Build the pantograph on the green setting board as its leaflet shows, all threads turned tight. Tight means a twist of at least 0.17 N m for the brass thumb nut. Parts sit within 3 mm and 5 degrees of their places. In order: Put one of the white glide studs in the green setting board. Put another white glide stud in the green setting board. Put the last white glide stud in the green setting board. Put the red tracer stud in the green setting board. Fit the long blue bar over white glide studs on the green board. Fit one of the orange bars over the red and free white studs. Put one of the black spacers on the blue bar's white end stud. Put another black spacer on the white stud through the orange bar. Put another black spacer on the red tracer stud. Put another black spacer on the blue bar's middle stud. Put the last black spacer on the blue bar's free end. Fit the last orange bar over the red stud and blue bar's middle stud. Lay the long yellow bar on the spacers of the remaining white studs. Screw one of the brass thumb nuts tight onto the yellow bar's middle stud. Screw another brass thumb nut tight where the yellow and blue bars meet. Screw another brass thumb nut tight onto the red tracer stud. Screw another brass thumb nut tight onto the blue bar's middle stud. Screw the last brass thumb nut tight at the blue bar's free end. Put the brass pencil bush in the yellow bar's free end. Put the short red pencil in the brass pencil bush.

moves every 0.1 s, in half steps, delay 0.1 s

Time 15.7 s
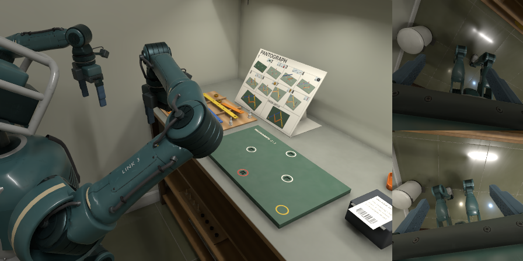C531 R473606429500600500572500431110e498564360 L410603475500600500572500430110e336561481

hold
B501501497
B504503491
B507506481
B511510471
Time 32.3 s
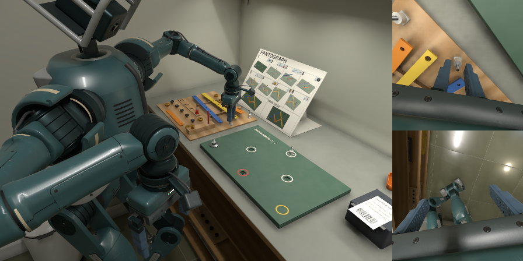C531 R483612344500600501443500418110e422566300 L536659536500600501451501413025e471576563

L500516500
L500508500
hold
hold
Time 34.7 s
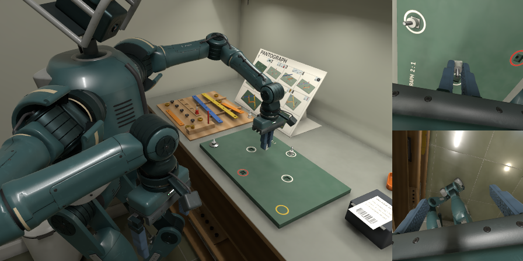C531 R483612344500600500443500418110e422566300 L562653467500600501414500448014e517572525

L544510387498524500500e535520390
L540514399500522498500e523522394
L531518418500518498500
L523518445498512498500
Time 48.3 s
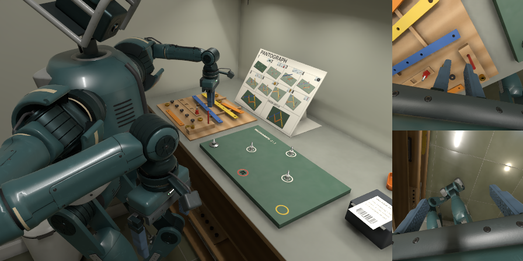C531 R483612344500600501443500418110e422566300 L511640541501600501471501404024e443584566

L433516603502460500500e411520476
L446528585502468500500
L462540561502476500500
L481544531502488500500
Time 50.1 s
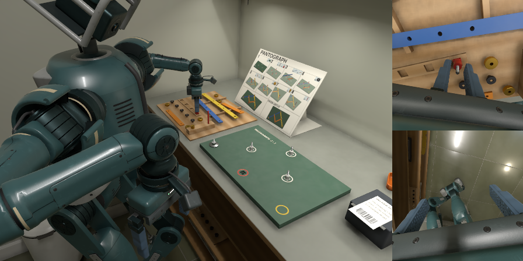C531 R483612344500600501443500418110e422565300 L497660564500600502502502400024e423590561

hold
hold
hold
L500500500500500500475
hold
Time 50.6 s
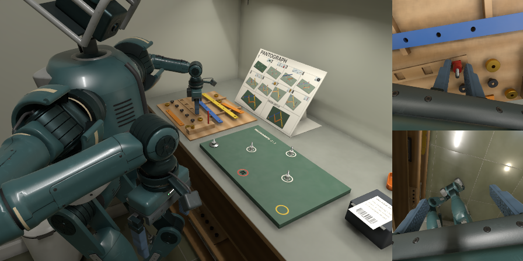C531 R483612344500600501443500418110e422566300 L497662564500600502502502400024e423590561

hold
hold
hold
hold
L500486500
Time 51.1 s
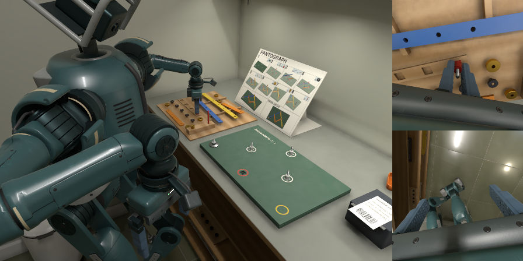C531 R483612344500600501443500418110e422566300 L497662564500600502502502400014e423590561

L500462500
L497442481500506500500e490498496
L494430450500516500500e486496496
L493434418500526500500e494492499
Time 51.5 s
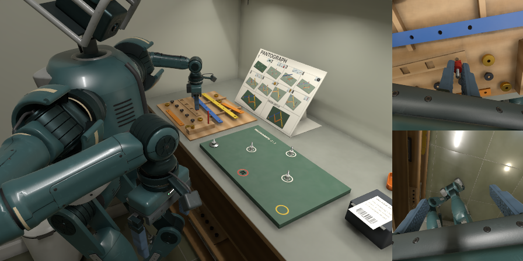C531 R483612344500600501443500418110e422566300 L497654563500600502500502400014e422590560

L491450391500536502500e505490505
L508464382500544502500e540490516
L534474386498548502500e581486527
L553482391498548502500e617480528
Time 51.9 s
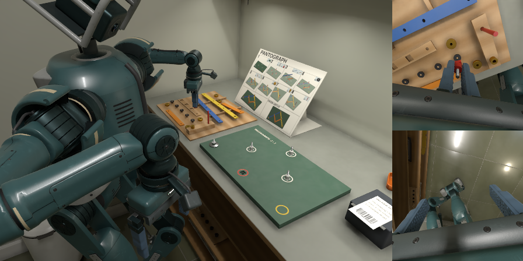C531 R483612344500600501443500418110e422566300 L497642541501600502474502403014e424588562

L564486388500548502500e646468523
L563490382500544500500
L554494377498540500500
L536498372498540500500
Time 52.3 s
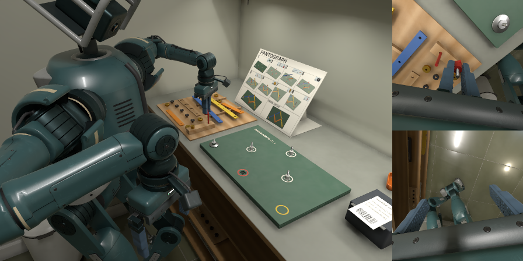C531 R483612344500600500443500418110e422566300 L510639516500600502442502418014e454581566

L523500368498540500500
L508504368498542500500
L496508370498548500500e632462417
L507514378498550500500e621470401
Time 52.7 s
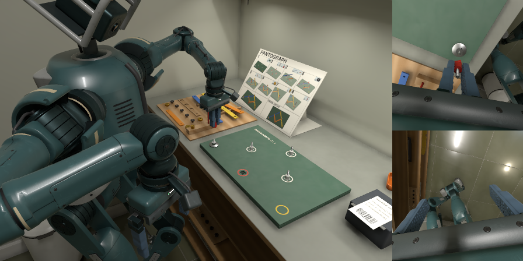C531 R483612344500600500443500418110e422566300 L515639488500600502420501440014e488571556

L538518385498548500500e605480395
L565526393498546502500e590494391
L580532399498544500500
L578542413496538499500
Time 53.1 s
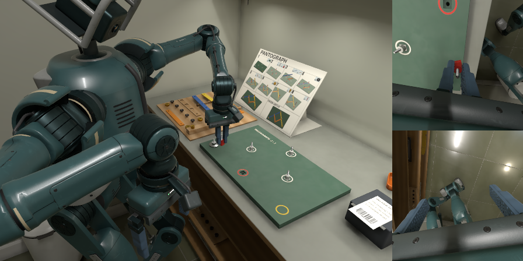C531 R483612344500600500443500418110e422565300 L522644462499600501404500473014e512566533

L567552434498532500500
L549550455498522498500
L528544476498510498500
L513532492498504498500
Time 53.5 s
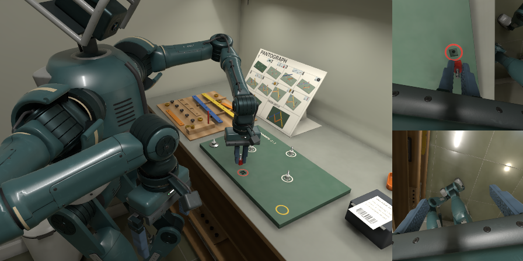C531 R483612344500600501443500418110e422565300 L535654447499600501400499497014e522572516

L506514499
L502504500
hold
hold
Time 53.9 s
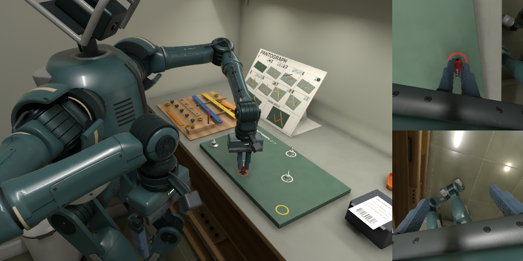C531 R483612344500600501443500418110e422565300 L537658446500600500400500499014e522574514

L500502500
L500506500
L500508500500500502500
L500510500
L500510500
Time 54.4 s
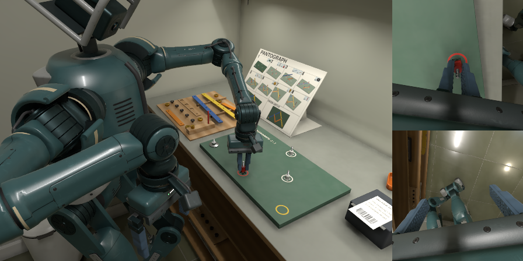C531 R483612344500600501443500418110e422565300 L537659446500600500400500499014e522575514

L500510500e503498496
L502508500500498500500
L502504498500496500500
L500502498500498500500
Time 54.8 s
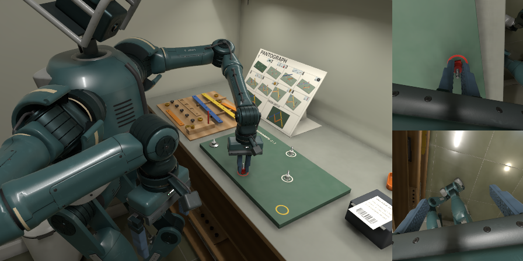C531 R483612344500600501443500418110e422566300 L537661446499600500400499498014e523575513

L500502498500504500500
L498502498
L498502500498498500500
hold
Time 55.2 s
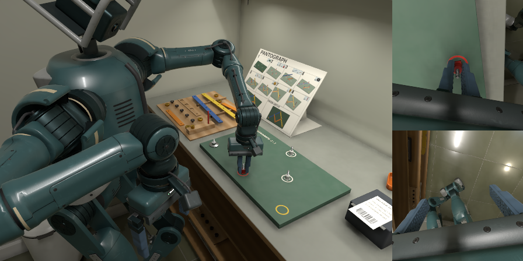C531 R483612344500600501443500418110e422566300 L537662446499600500400499499014e523575513

L500502502500502500500
hold
L502504500
L500506498500498500500
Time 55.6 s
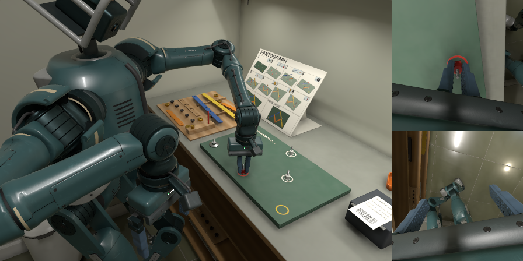C531 R483612344500600501443500418110e422566300 L537662446500600500400499499014e522575514

hold
L500502500
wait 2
L500502500500500500511
hold
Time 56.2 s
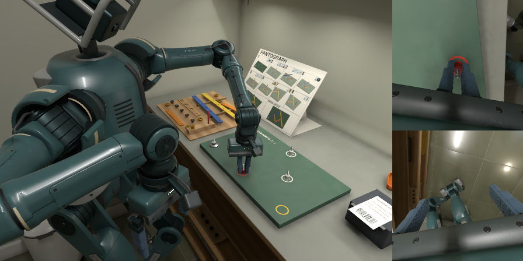C531 R483612344500600501443500418110e422566300 L537662446500600500400500498014e523576513

hold
hold
hold
hold
L500476500500500500507
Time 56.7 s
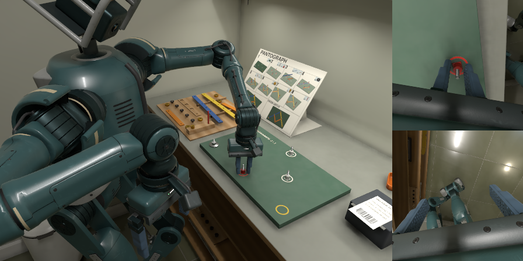C531 R483612344500600501443500418110e422566300 L537663446500600500400500498025e523576513

L499450504
L494432527500498500500
L485428558500494500500
L478438588500492500500e454464590
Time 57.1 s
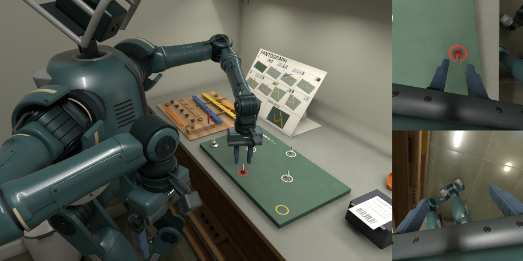C531 R483612344500600501443500418110e422566300 L536651450500600500400500497032e521571518

L475454609500492500500e438476602
L473470619500490500500e423494605
L473480623502488502500e408504607
L472486625502490502500e398514597
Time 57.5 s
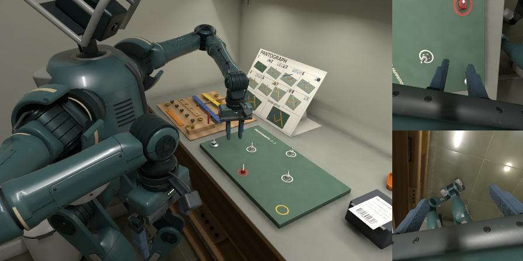C531 R483612344500600501443500418110e422566300 L530641477500600499401500488032e502567545

L470490625502490500500
L470494627502488500500
L472496627502488500500
L474500628502490500500
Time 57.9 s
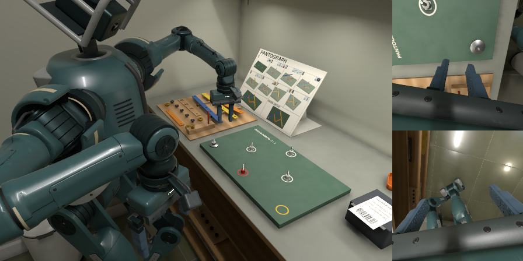C531 R483612344500600501443501418110e422565300 L525639502501600500402501481032e483571559

L474504628502490500500
L474508630502488500500e384544518
L472512625502488500500e400538507
L474516626502490500500e415530499
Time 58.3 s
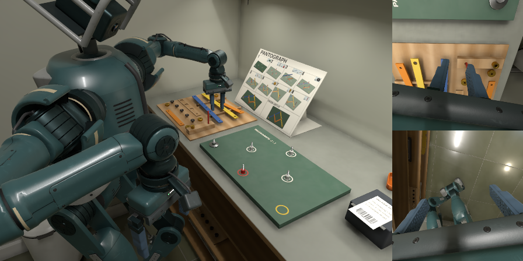C531 R483612344500600501443500418110e422566300 L519640529501600500404501473032e456580566

L474522626502490500500e428522495
L474530626502490500500e438520492
L476538618502490500500
L480546600502490500500
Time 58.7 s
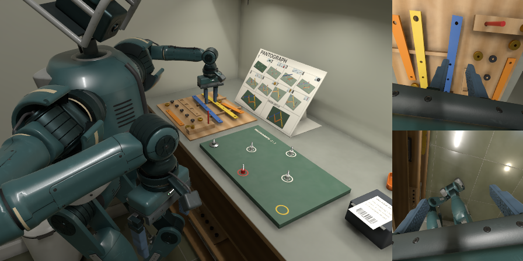C531 R483612344500600501443500418110e422566300 L513645556501600501406501466032e439586565

L484552576502492500500
L491548545
L497538522
L501520508e500504500
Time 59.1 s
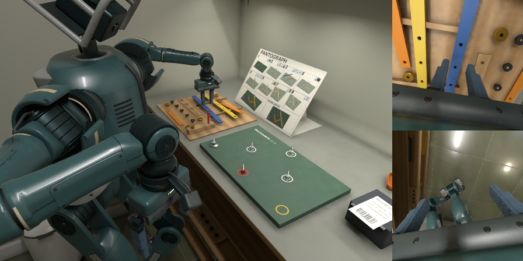C531 R483612344500600501443500418110e422566300 L510655570500600501408501462032e435586565

Le500510498
hold
hold
L500516500
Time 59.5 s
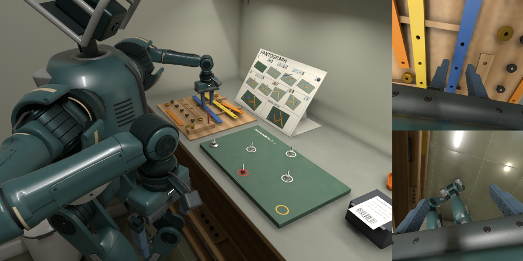C531 R483612344500600501443500418110e422565300 L510657571500600502408501462032e436587565

L500530500
L500528500500498502500
L500518500
L500510498
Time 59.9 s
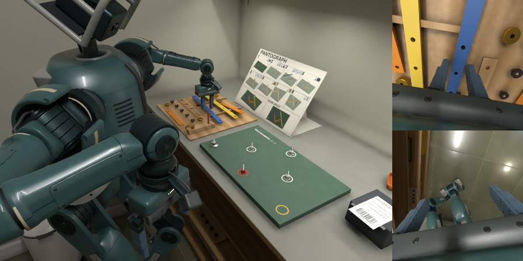C531 R483612344500600501443500418110e422565300 L510662571499600502408500461032e438587565

hold
hold
hold
L500500500500500500468
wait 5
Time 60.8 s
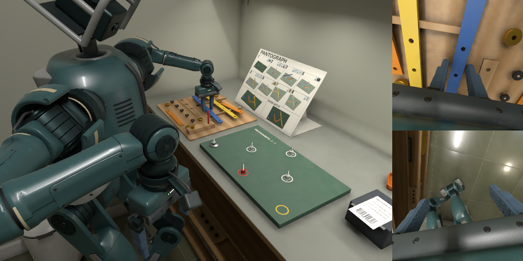C531 R483612344500600501443500418110e422565300 L510663571499600502408500461032e438587565

hold
hold
L500486500
L500460500
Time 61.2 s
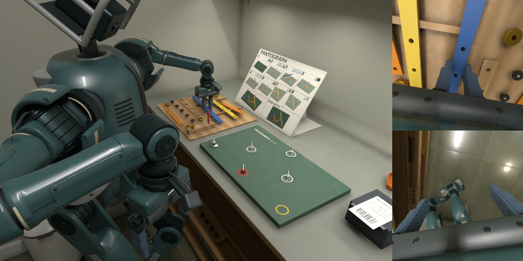C531 R483612344500600501443500418110e422565300 L510663571499600502408500461021e438587565

L500432498
L501410496e486502498
L515414468498492500500
L537444421498478500500
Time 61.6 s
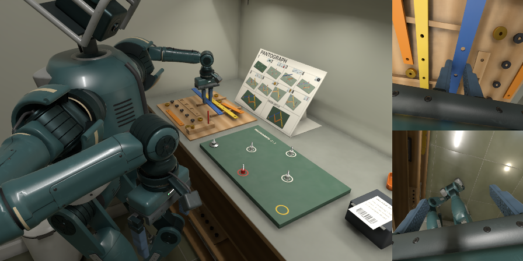C531 R483612344500600501443500418110e422566300 L510649570500600502408501461021e435586565

L554470389500468502500
L559484380500466502500
L557492381500466500500
L557496379498464500500
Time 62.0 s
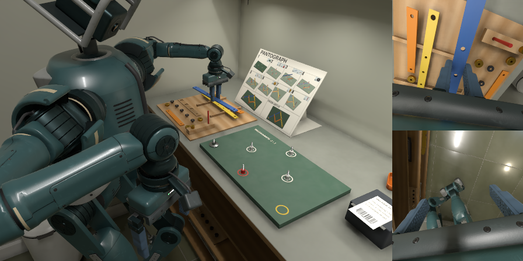C531 R483612344500600501443500418110e422566300 L520641549500600502418501443021e447583566

L559498380498462500500
L559500380498462500500
L559504380498464500500
L559508380500464500500e622462446
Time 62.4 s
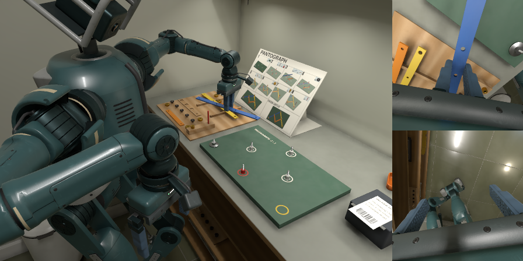C531 R483612344500600500443500418110e422566300 L533640523500600501437501422021e471575564

L559512380500462498500e620464432
L561518380498462498500e609472424
L555526393498468500500
L548532410498474498500
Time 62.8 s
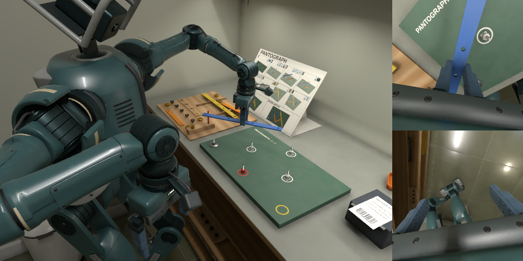C531 R483612344500600500443500418110e422566300 L546643496500600501461501408021e497568549

L534536435498482498500
L522536463498488498500
L510528485
L505514497
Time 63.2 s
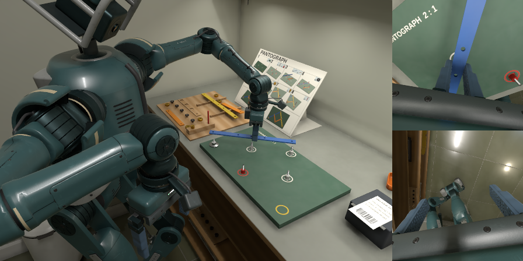C531 R483612344500600501443500418110e422566300 L553651481500600500475500403021e510569537

L502502500500500500500
hold
hold
L500502502
L500506502
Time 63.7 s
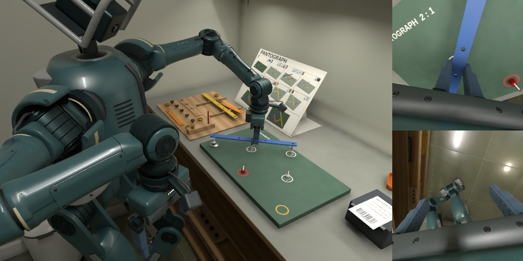C531 R483612344500600501443500418110e422566300 L554653480500600500475500403021e511570536

L500512500
L500512500
L500512500
L500510500
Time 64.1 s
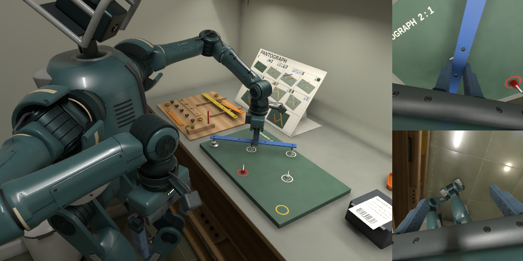C531 R483612344500600501443500418110e422566300 L554655480500600500475500403021e511571536

L500510500
L502512500500498500500
L502512500
L500510500
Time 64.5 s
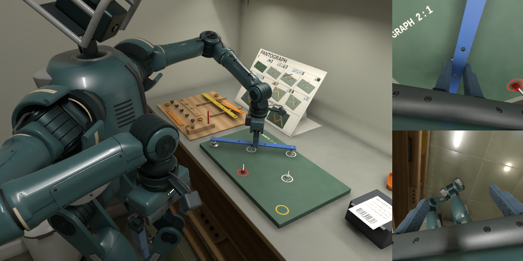C531 R483612344500600501443500418110e422566300 L554657480500600500476500403021e511572535

L500510500
L500512500
L500508500
L500504500
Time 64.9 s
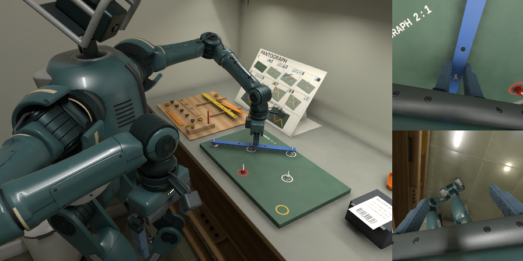C531 R483612344500600501443500418110e422566300 L554660480500600500476500403021e512573535

hold
hold
L500500500500500500511
hold
hold
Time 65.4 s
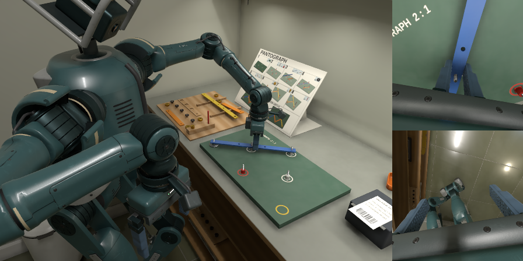C531 R483612344500600501443500418110e422566300 L554660480500600500476500403024e512574535

hold
hold
hold
L500478500e498482502
L499454506500502500500
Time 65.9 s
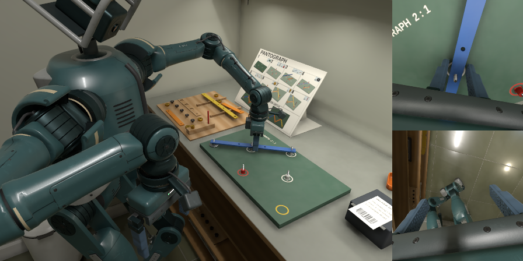C531 R483612344500600501443500418110e422566300 L554660480500600500476500403032e512574535

L494446536498510498500
L487454571498518498500
L484468601498524498500
L484480615499528496500
